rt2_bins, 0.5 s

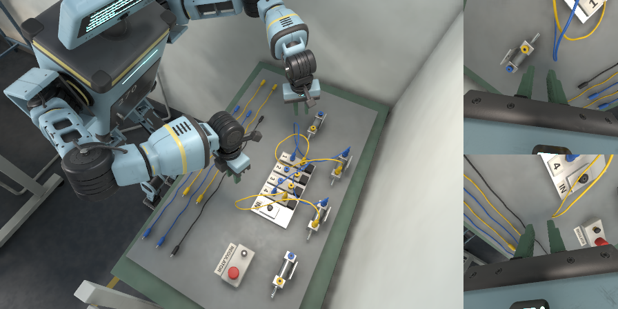R 562 -122 153, 12 -5 -99, 94 -32 13, 23. L 642 214 147, 17 9 -98, -86 -47 -19, 23. Base. Camera 764 -467 939, -27 44 -86, 87 49 -1

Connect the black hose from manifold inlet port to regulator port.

0 122 103 128 105 136 135 201 113 126 128 149 138 118 202 128 128 128
